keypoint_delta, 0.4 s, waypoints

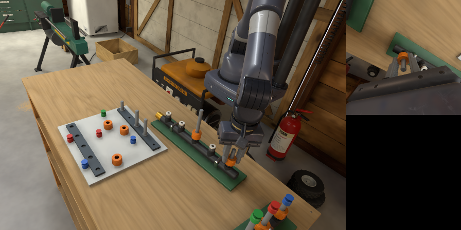R 222 504 479, 1 100 0, -100 1 1, 29. Base. Camera 577, 6 60 80, 100 -10 0

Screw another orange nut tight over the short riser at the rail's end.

R500502500515499500485499500
